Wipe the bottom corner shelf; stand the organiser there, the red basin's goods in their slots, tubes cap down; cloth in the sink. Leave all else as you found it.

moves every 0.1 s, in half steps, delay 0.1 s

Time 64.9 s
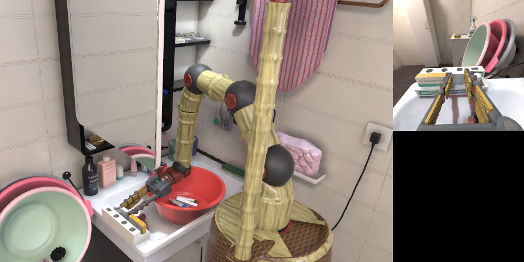C523 R452704527432529433430500571032e511581556

hold
hold
R510492507
R522484518500500500490
R533474531505498503500
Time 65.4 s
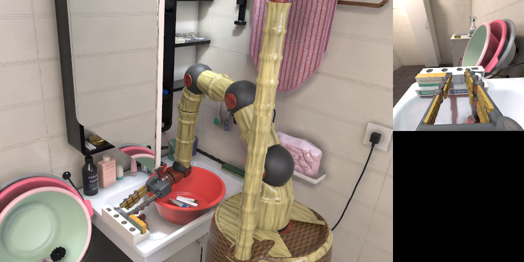C523 R453704527432529433430500571038e512581556

R541468542512496504500
R540464549527490505500
R534464547544480510500
R526462545557472512500
R523464546561466512500
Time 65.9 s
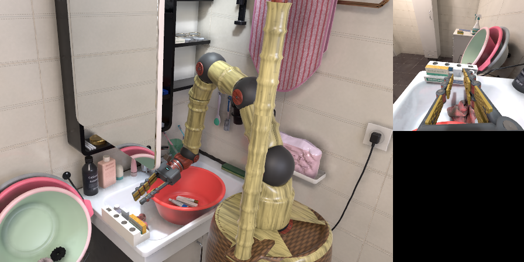C523 R462696538435539434425483564028e522568556

R524468549562462511500
R525476550561458510500
R529486552559456509500
R533496556558454506500
R538508561556452501500
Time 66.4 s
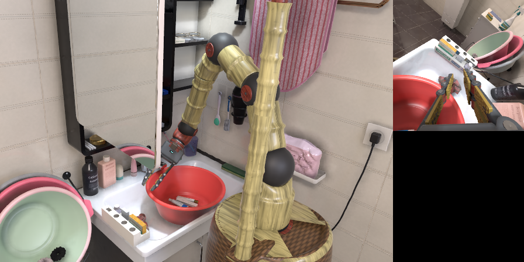C523 R469690552451568445414451516028e529551545

R539518564556452498500
R542530566554450497500
R547540568553450494500
R547546573553448490500
R549548574550446486500
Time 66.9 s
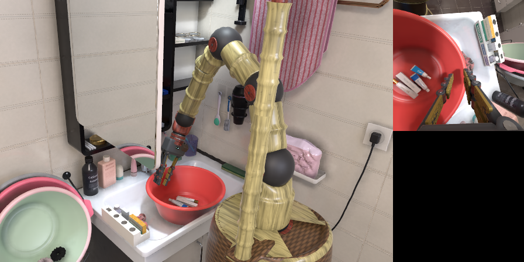C523 R481697569473591468421460454028e530546541

R545552569547448484500
R540554565541452483500
R526560553531462485500
R511568540522474489500
R497570526514486491500
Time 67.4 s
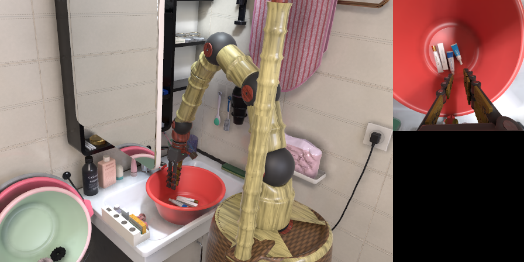C523 R492712587493600496448493415028e526552544

R490566515
R489550508
R495532502
R498512499
R501502498
